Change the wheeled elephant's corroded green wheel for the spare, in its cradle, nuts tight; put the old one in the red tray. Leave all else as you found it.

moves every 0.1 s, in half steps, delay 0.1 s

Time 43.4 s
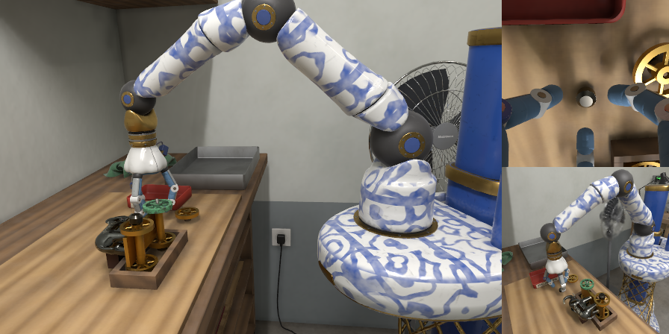C516 R440578453499600500574501432049t500467646i528516646m472516646e509482429

R502392494500498497500t500497500i503502500m497502500
R511408468500492497500t500491500i508504500m492504500e532472481
R524428438500484500500t500489500i509505500m491505500
R535460411500478500500i507504500
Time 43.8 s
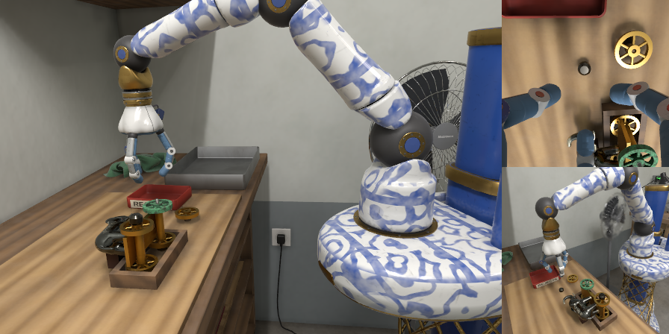C516 R441557451500600500575500434055t500464646i531518647m469518647e516475428

R540486402500474497500
R540498398500474497500
R539502406500476500500
R528512433500482500500
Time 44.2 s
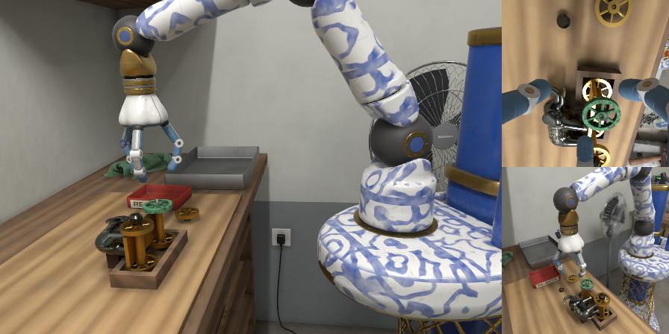C516 R448552431500600501585501448071t500456646i538521647m462521646e526468421

R515520464498490499500
R505516486
hold
hold
